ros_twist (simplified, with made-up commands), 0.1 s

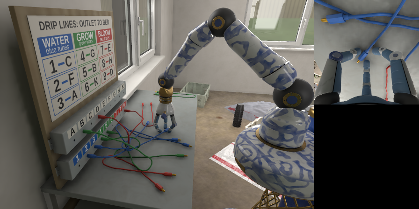R 414 -317 14, 0 0 -100, 68 -73 0, 33, tips 0 -24 146, 22 12 146, -21 12 146. Base. Camera 608 530 529, -16 -90 -40, -98 18 0

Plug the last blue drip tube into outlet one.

twist: {linear: {x: 0.000, y: 0.000, z: 0.000}, angular: {x: 0.00, y: 0.00, z: 0.00}}
gripper: {position: 0.024}
thumb: {thumb_x: 0.000, thumb_y: 0.000, thumb_z: 0.000}
index: {index_x: 0.000, index_y: 0.000, index_z: 0.000}
middle: {middle_x: 0.000, middle_y: 0.000, middle_z: 0.000}
cmd_vel: {linear: {x: 0.000, y: 0.000}, angular: {z: 0.00}}
